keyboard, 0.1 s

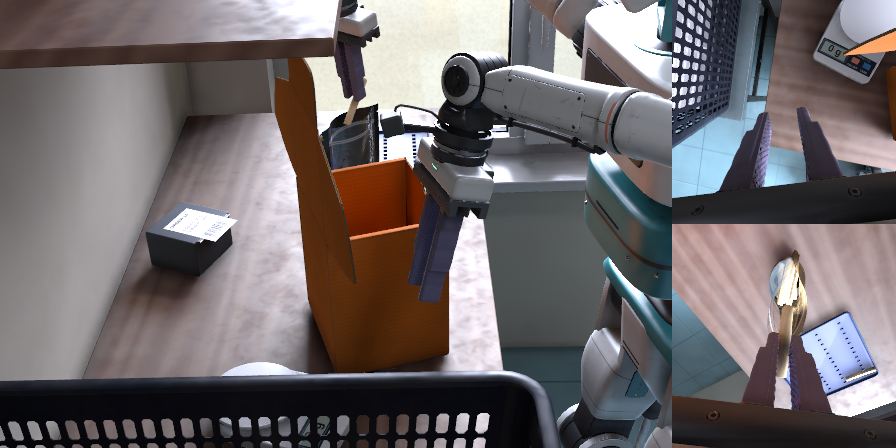R -15 768 1650, 10 99 11, -74 0 67, 13. L 63 713 973, -25 96 -15, -25 9 96, 30. Base. Camera 1045, -3 54 84, 100 6 0

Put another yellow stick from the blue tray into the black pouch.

R> a1 f16 s1 q1 x1
